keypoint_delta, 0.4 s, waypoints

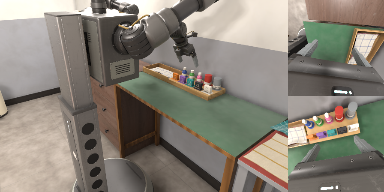R 245 347 1123, 38 88 27, 59 0 -81, 110. L -75 380 1447, 1 100 0, 88 -1 47, 110. Base. Camera 547, -1 44 90, 100 2 0

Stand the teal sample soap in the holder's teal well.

done
